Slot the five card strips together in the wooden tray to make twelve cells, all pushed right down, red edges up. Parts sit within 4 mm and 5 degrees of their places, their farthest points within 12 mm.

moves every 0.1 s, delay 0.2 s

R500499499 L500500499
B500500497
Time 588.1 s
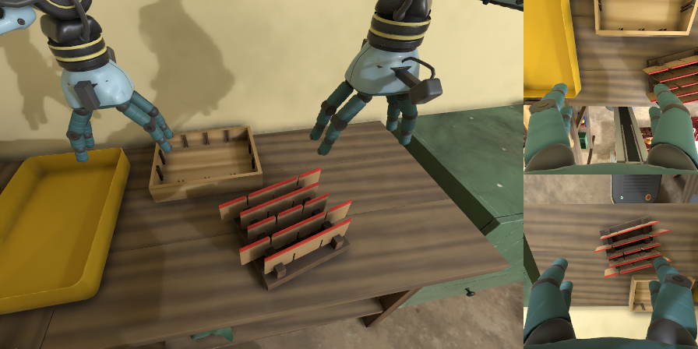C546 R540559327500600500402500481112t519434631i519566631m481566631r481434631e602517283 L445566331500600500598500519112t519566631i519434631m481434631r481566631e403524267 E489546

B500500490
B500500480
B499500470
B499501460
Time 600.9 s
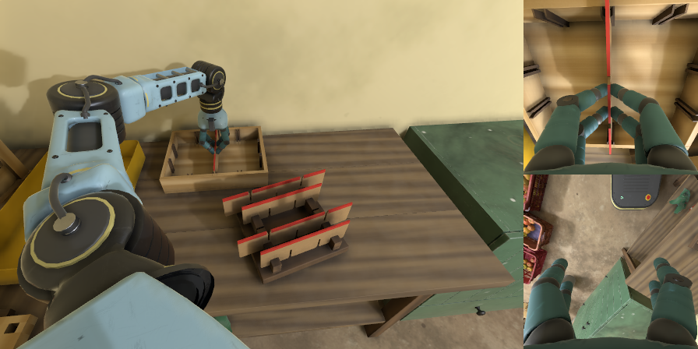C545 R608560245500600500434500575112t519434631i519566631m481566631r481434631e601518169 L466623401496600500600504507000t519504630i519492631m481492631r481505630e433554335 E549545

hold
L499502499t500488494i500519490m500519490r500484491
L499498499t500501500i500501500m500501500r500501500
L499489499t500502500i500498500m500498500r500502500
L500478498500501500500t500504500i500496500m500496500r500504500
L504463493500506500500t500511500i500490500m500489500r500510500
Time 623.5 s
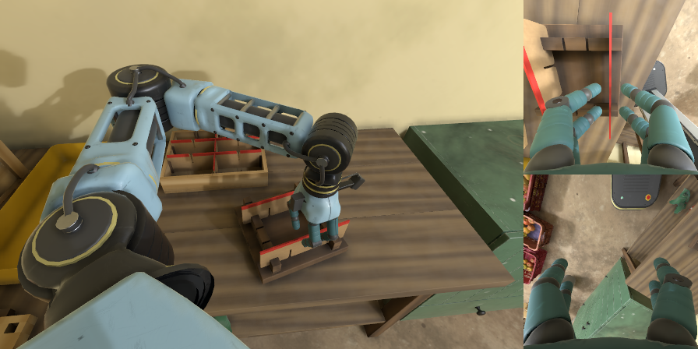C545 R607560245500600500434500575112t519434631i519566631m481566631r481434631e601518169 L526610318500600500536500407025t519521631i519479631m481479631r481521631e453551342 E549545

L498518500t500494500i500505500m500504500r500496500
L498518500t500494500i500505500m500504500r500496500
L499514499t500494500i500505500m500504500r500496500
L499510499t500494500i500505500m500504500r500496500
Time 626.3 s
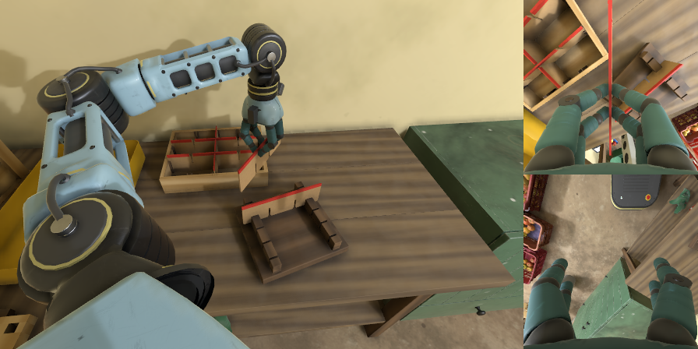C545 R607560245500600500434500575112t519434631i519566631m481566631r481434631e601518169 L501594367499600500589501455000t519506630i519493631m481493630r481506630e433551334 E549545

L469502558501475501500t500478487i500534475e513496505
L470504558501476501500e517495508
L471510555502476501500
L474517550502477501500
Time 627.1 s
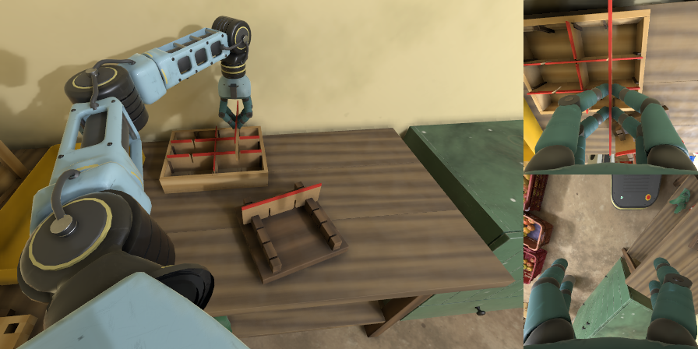C545 R607560245500600500434500575112t519434631i519566631m481566631r481434631e601518169 L484600401499600499600502505000t519506630i519493631m481493630r481506630e441550338 E549545

hold
hold
hold
hold
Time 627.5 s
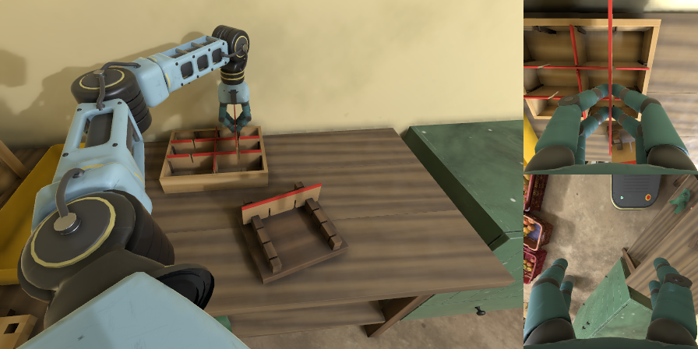C545 R607560244500600500434500575112t519434631i519566631m481566631r481434631e601518169 L482604403498600500599502510000t519506630i519493631m481493630r481506630e442551338 E549545

hold
L500499498
L501498498
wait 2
L501502498
L502506498
L502511498
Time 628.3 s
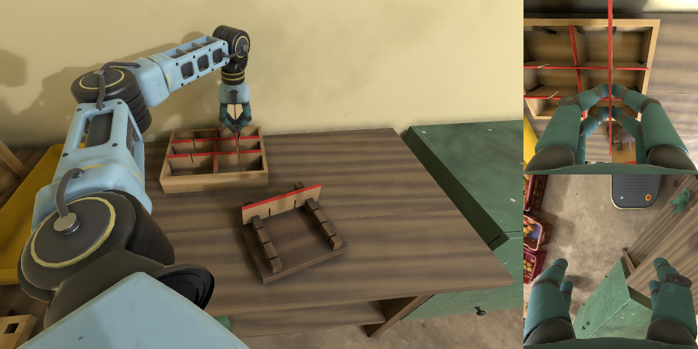C545 R607561245500600500434500575112t519434631i519566631m481566631r481434631e601518169 L483604403498600500600502510000t519506630i519493631m481493630r481506630e442551338 E549545

L502514498
L501517498t500479487i500535474
L500520499
L500523499
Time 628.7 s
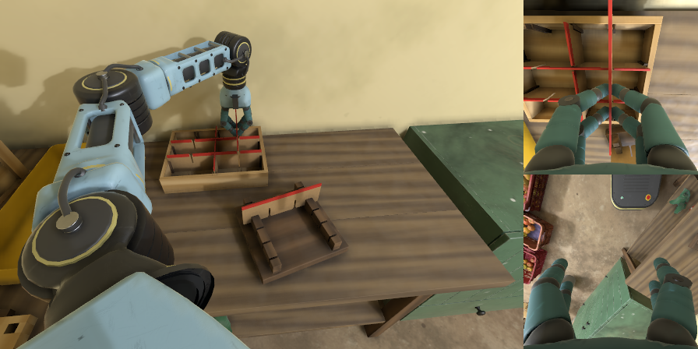C545 R607560245500600500434500575112t519434631i519566631m481566631r481434631e601518169 L483608403498600500600502510000t519506630i519493631m481493630r481506630e442552339 E549545

L499526499
L499527499
L499526500
L499523499
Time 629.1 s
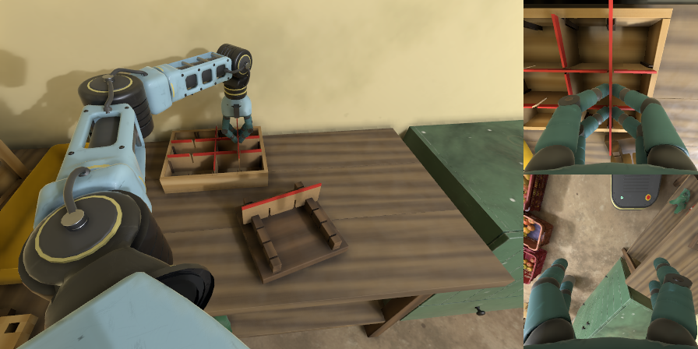C545 R608561245500600500434500575112t519434631i519566631m481566631r481434631e601518170 L484615403498600500600502510000t519506630i519493631m481493630r481506630e443554339 E549545

L499520499
L499516499500500500500
L499511499
L500507499
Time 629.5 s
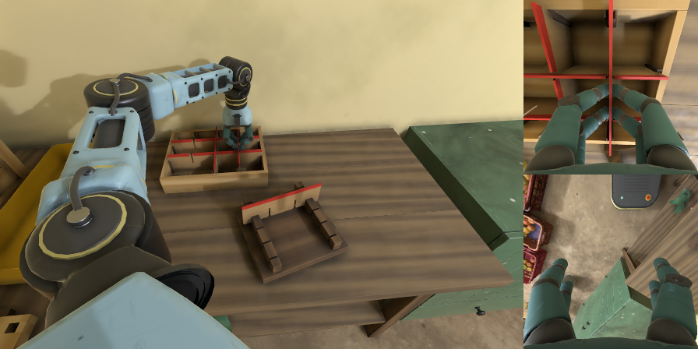C545 R608561245500600500434500575112t519434631i519566631m481566631r481434631e601518169 L484622403498600500600502510000t519506630i519493630m481493630r481506630e444555339 E549545

hold
hold
hold
L499500500t500484491i500528481m500525484r500476485
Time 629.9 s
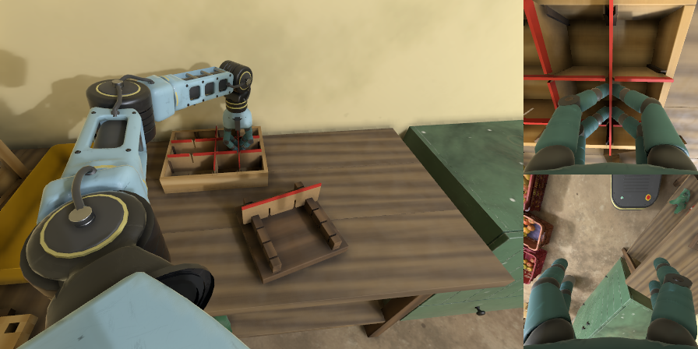C545 R608561245500600500434500575112t519434631i519566631m481566631r481434631e601518170 L484623403497600500600503510000t519506630i519493630m481493630r481506630e444556340 E549545

L499497500t500494497i500510495m500509496r500491496
L499488500t500501500i500499500m500499500r500501500
L500478500500502500500t500503500i500497500m500497500r500503500
L501466496500507500500t500505500i500495500m500495500r500505500
L504459491500513500500t500513500i500488500m500488500r500513500
L509459482500519500500i500487499m500487500r500511500
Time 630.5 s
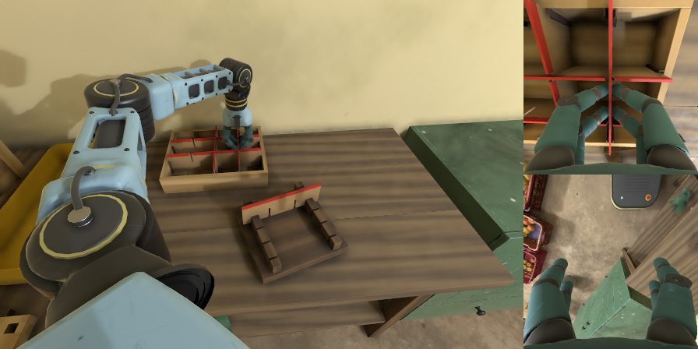C545 R608560245500600500434500575112t519434631i519566631m481566631r481434631e601518169 L483621403497600500600503509001t519508630i519491631m481491631r481508630e443555339 E549545

L514465473500522500500i500491500m500492501r500508501
L517474466500524500500i500497500r500504501
L520482461500525499500t500501501
L522489458499525499500
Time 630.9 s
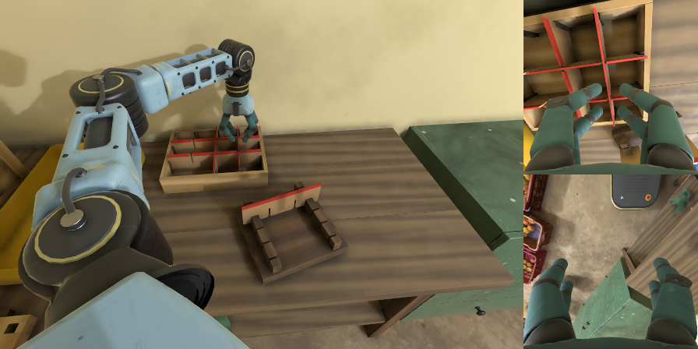C545 R607561244500600500434500575112t519434631i519566631m481566631r481434631e601518169 L486609399498600501600503492024t519520630i519479631m481480631r481519630e440553338 E549545

L523493456499525499500
L523496455499525500500
L523498455499525500500
L523499455499525500500
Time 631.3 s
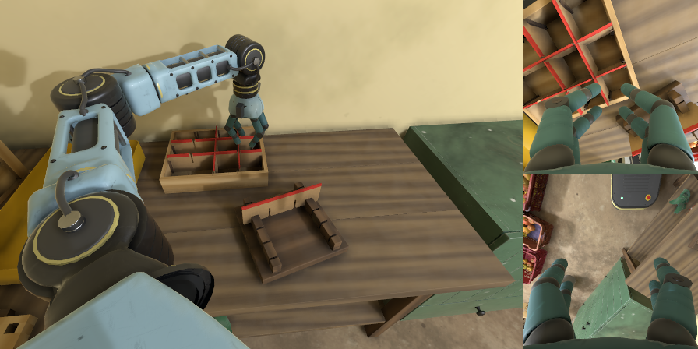C545 R607560245500600500434500575112t519434631i519566631m481566631r481434631e601518169 L493604387498600501594502465026t519521631i519479631m481479631r481520631e435553336 E549545

L523500455499525499500
L523500455499525499500
L523500455498525499500
L523500455498525500500
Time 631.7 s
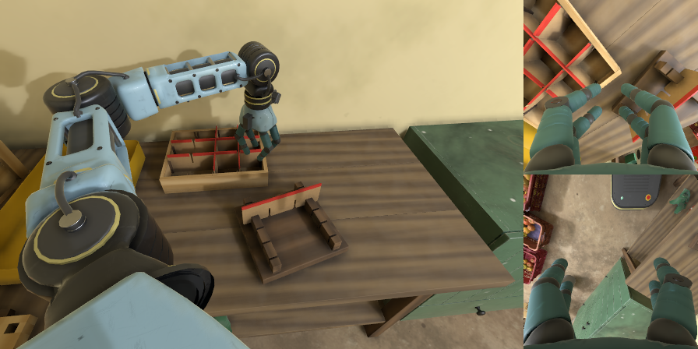C545 R607561245500600500434500575112t519434631i519566631m481566631r481434631e601518169 L500604373499600502581502441025t519521631i519479631m481479631r481520631e434553335 E549545

Re500500501 L524501455498525500500e509496504
L524504456499525500500
L522507458499525499500
L518512465499521499500
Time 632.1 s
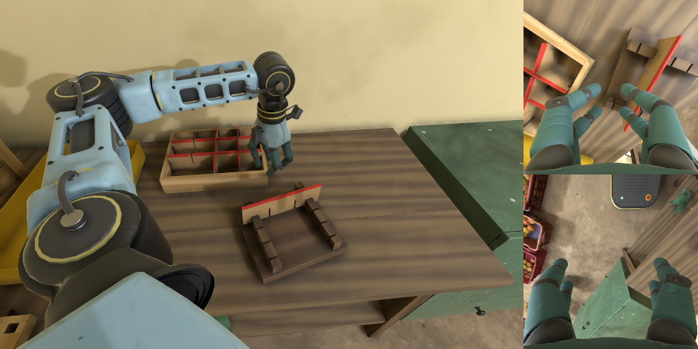C545 R607561245500600500434500575112t519434631i519566631m481566631r481434631e601518169 L508604359499600501562501421025t519521631i519479631m481479631r481520631e435553335 E549545

L513515473499517499500
L508513483
hold
hold
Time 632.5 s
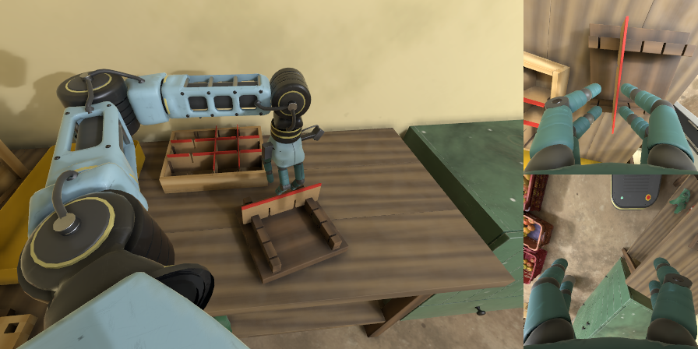C545 R607560245500600500434500575112t519434631i519566631m481566631r481434631e601518169 L514607348500600501541501409025t519521631i519479631m481479631r481520631e438552337 E549545

hold
hold
hold
hold
hold
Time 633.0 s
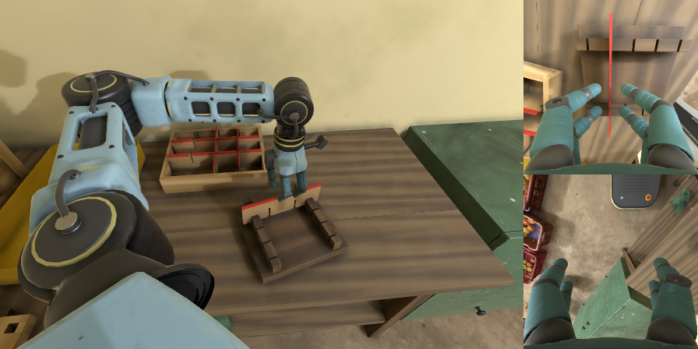C545 R607560245500600500434500575112t519434631i519566631m481566631r481434631e601518169 L515609346500600500537500407025t519521631i519479631m481479631r481520631e439552337 E549545

L499500500
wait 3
L499507499500501500500t500494500i500505500m500506500r500495500
L498514499
L498518499t500494500r500495500
L499518499t500494500i500505500m500506500r500495500
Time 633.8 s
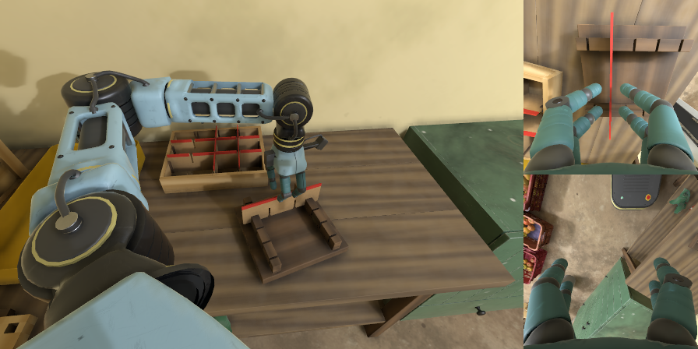C545 R607560245500600500434500575112t519434631i519566631m481566631r481434631e601518169 L515611346500600500537500407021t519518631i519481631m481481631r481519631e439552337 E549545

L499514499t500494500i500505500m500506500r500495500
L499510499t500494500i500505500m500506500r500495500
Lt500494500i500505500m500506500r500495500
Lt500494500i500505500m500506500r500495500
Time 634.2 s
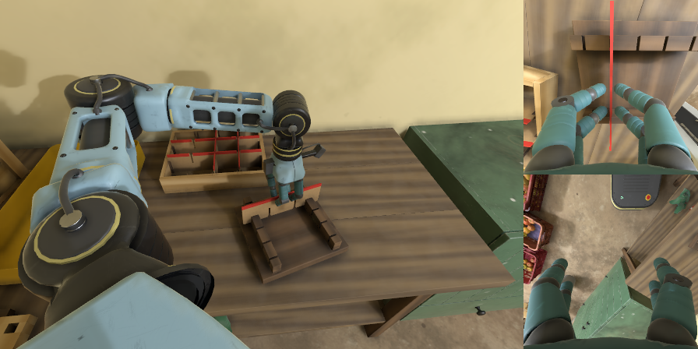C545 R607560245500600500434500575112t519434631i519566631m481566631r481434631e601518169 L515616346500600500536500407008t519511632i519487631m481488631r481513631e439554337 E549545

Li500505500m500505500r500495500
L500498499t500499499i500505500m500501499r500495500
L500489499t500493497i500507497m500509496r500493497
L500477499t500484491i500520489m500523487r500480489
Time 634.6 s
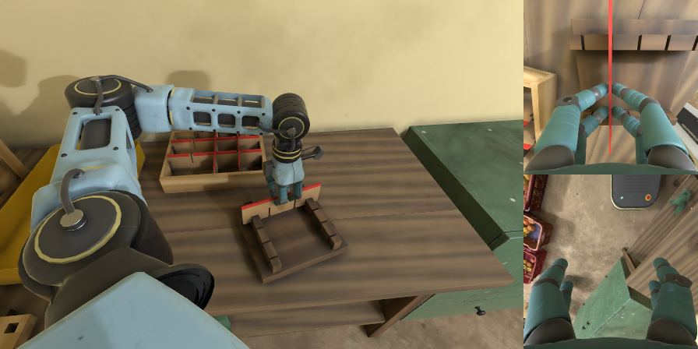C545 R607560245500600500434500575112t519434631i519566631m481566631r481434631e601518169 L514617346500600500536500407000t519507632i519491631m481492632r481508632e439554337 E549545

L500460499t500476485i500531478m500534477r500469478
L499448500500499501500t500475483i500534475m500536473r500467475
L494448503500496501500t500476485i500533476r500468476
L487455509500491501500m500535474
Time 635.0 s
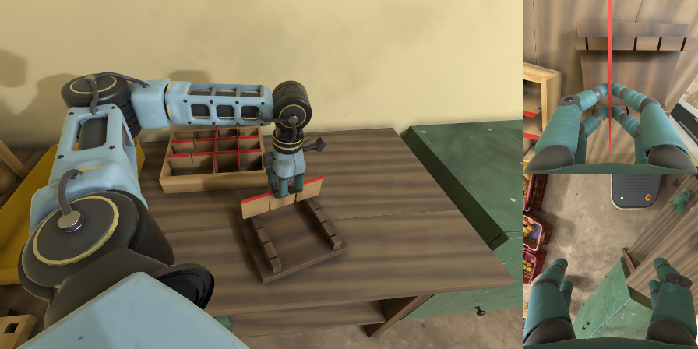C545 R607560245500600500434500575112t519434631i519566631m481566631r481434631e601518169 L515609346500600500536500407000t519505631i519493631m481493631r481506631e438553337 E549545

L475469519500485500500
L464480528500479500500
L455490535500476500500
L450495538500474501500
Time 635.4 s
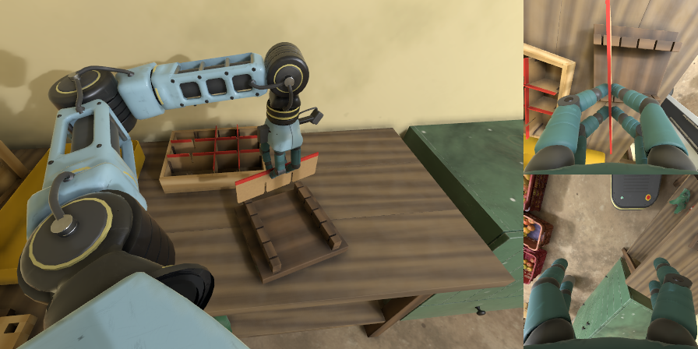C545 R607560245500600500434500575112t519434631i519566631m481566631r481434631e601518169 L510596350500600500546500411000t519505630i519493631m481493631r481506631e436551336 E549545

L449498539501474501500
L449499539501474501500
L449499539501474501500
L449500539501474501500
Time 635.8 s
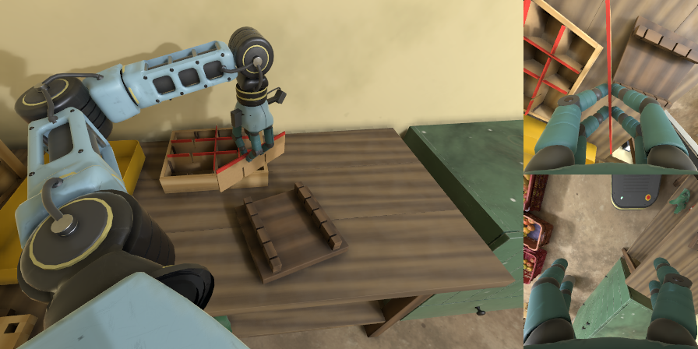C545 R608560245500600500434500575112t519434631i519566631m481566631r481434631e601518169 L495594362500600500569500427000t519505630i519493631m481493631r481506631e427552331 E549545

L448500540501473501500
L448500540501473501500
L449499540501473501500
L449500539501474502500e499503499
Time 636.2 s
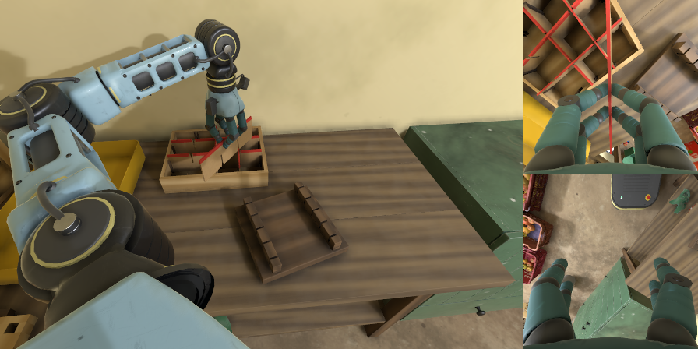C545 R608560245500600500434500575112t519434631i519566631m481566631r481434631e601518169 L479594375500600500587500450000t519505630i519493631m481493631r481506631e422553326 E549545

L449500539501474502500
L450502539501474501500
L451508538501474501500
L455516535501475501500t500477486i500534475
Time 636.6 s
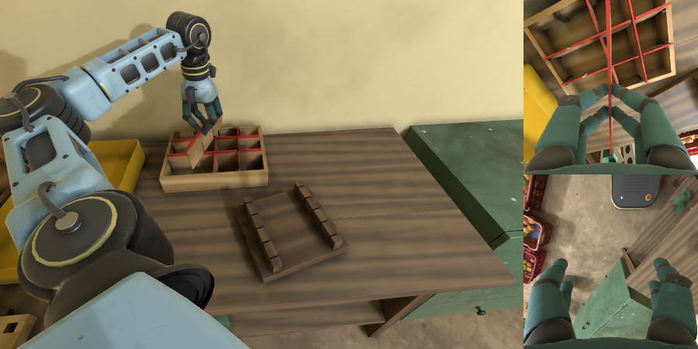C545 R608560245500600500434500575112t519434631i519566631m481566631r481434631e601518169 L463593387499600499597501477000t519505630i519493631m481493631r481506631e421553325 E549545

L465524526501479502500
L478527517501484502500
L488521508501490501500
L495512503
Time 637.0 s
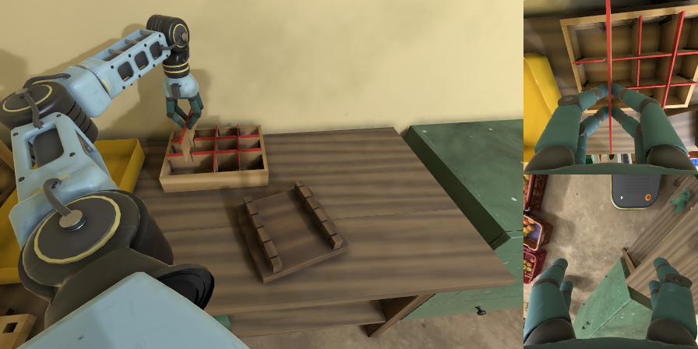C545 R608559245500600500434500575112t519434631i519566631m481566631r481434631e601518169 L450599398499600499600501503000t519505631i519493631m481493631r481506631e423552327 E549545

hold
hold
hold
hold
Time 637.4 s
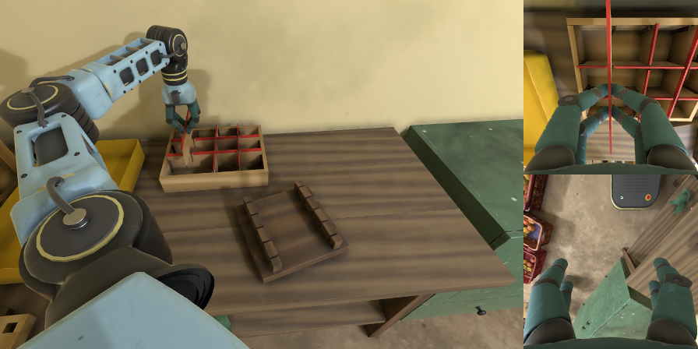C545 R608559245500600500434500575112t519434631i519566631m481566631r481434631e601518169 L447603400498600499600502509000t519505631i519493631m481493631r481506631e423553328 E549545

hold
hold
L501499498
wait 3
L501501498
L502505498500501500500
L502510498t500478487i500534474
L502514498
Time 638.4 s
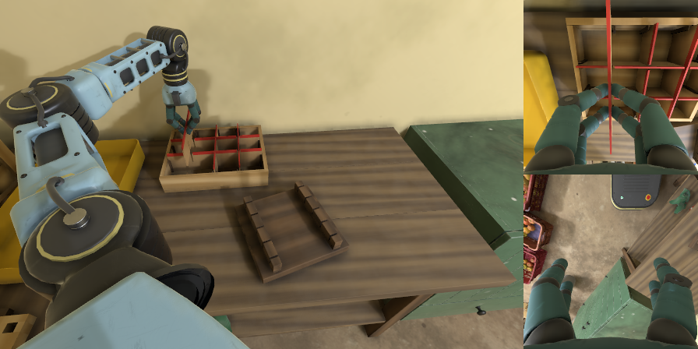C545 R608559245500600500434500575112t519434631i519566631m481566631r481434631e601518169 L448603399498600499600502509000t519505631i519493631m481493631r481506631e423553327 E549545

L501518498
L500521498
L500523498
L499526499
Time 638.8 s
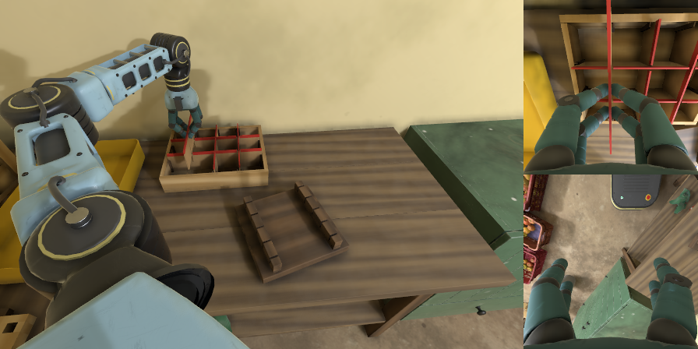C545 R608559245500600500434500575112t519434631i519566631m481566631r481434631e601518169 L448607399498600499600502508000t519505631i519493631m481493631r481506631e423553327 E549545

L500527499
L499526499
L499523499
L499520499
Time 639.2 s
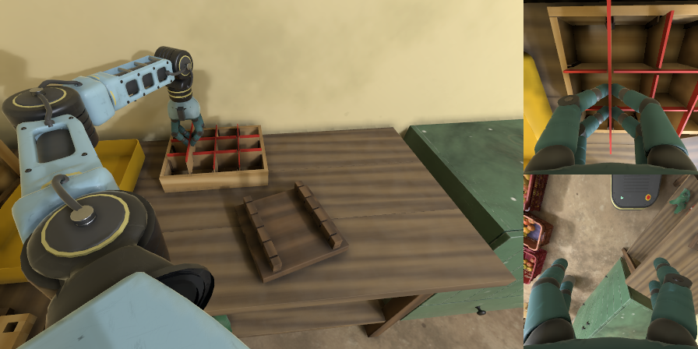C545 R608560245500600500434500575112t519434631i519566631m481566631r481434631e601518170 L448615399498600499600502508000t519505631i519493630m481493631r481506631e423554328 E549545

L500515499
L500511499
L500507499
hold
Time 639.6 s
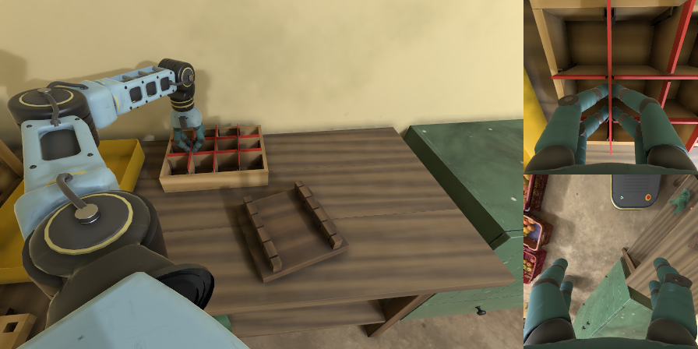C545 R608560245500600500434500575112t519434631i519566631m481566631r481434631e601518170 L448621399498600499600502508000t519505631i519493630m481493631r481506631e424554328 E549545

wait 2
L500501499t500483491i500527482m500528482r500474483
L500497499t500494497i500510495m500510495r500491495
L499489499t500501500i500499500m500499500r500501500
L500478499t500503500i500497500m500497500r500503500
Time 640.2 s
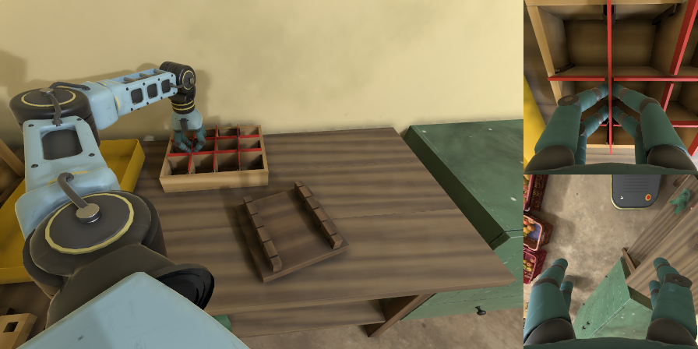C545 R608560245500600500434500575112t519434631i519566631m481566631r481434631e601518170 L448622400498600499600502508000t519505631i519493631m481493631r481506630e424554329 E549545

L501461497t500505500i500495500m500495500r500505500
L503448492t500517499i500483499m500483499r500517499
L509444481t500524500i500479500m500478500r500523500
L515447469t500519500i500483500m500482500r500519500
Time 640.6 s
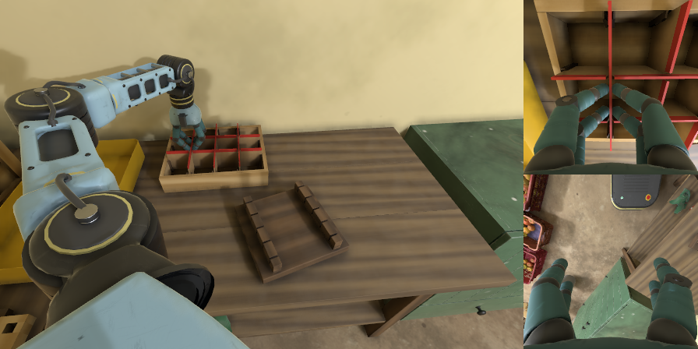C545 R608559245500600499434500575112t519434631i519566631m481566631r481434631e601518169 L448617399498600499600502508003t519509631i519490631m481490631r481509631e423554327 E549545

L522458458t500509500r500511500
L525469451t500502500r500504500e482501483
L523479454r500501500
L518486462
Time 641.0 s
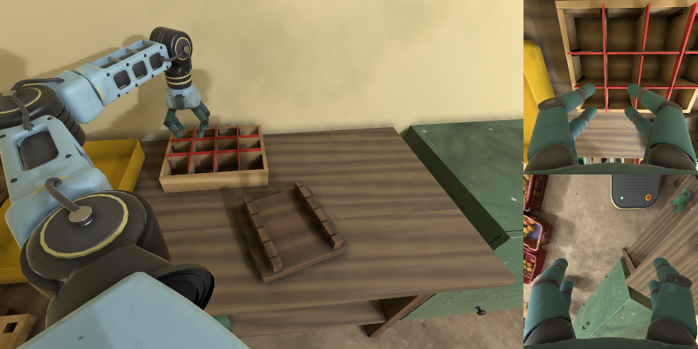C545 R608559245500600500434500575112t519434631i519566631m481566631r481434631e601518169 L453601392498600500600502508043t519530631i519471631m481471631r481530631e419552324 E549545

L512492475
hold
hold
hold
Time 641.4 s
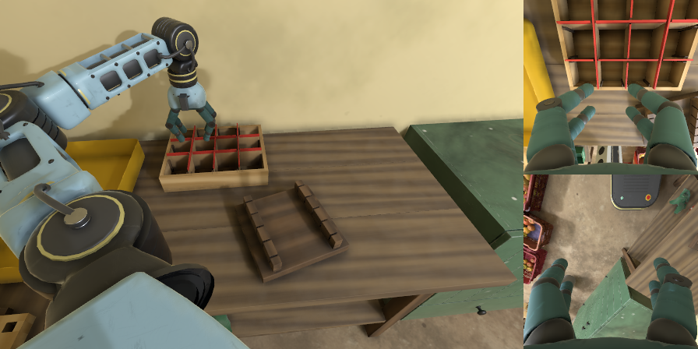C545 R608559245500600500434500575112t519434631i519566631m481566631r481434631e601517170 L459595380498600500600502508045t519531631i519470631m481469631r481531631e415552319 E549545

hold
hold
hold
hold
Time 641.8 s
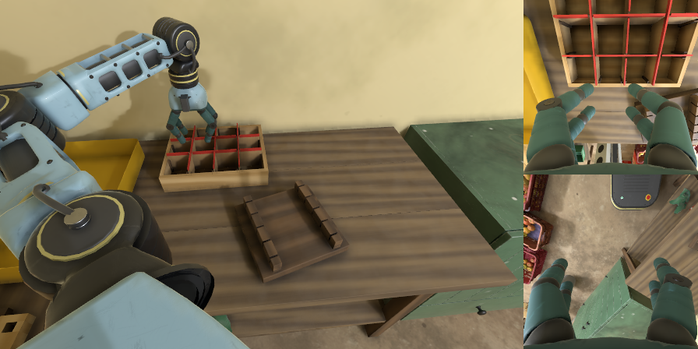C545 R608559245500600500434500575112t519434631i519566631m481566631r481434631e601517170 L460594378498600499600502508045t519531631i519470631m481469631r481531631e414552319 E549545

hold
hold
hold
hold
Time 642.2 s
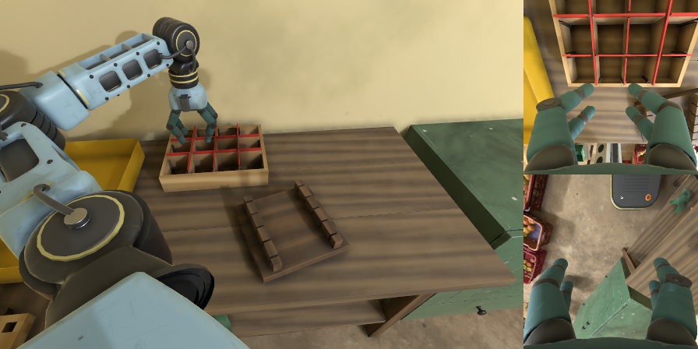C545 R608559245500600500434500575112t519434631i519566631m481566631r481434631e601517170 L460594378498600499600502508045t519531631i519470631m481469631r481531631e414552319 E549545

hold
hold
hold
hold
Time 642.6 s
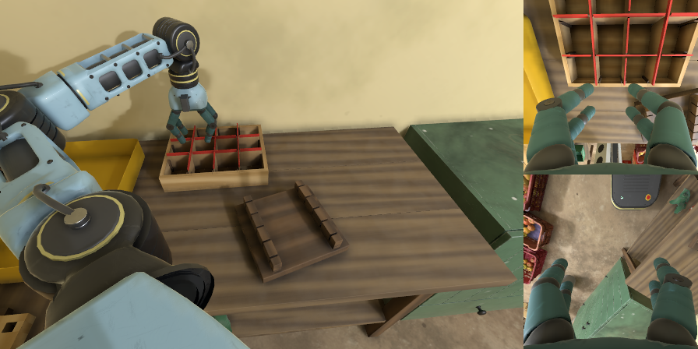C545 R608559245500600500434500575112t519434631i519566631m481566631r481434631e601517170 L460594378498600499600502508045t519531631i519470631m481469631r481531631e414552319 E549545

done
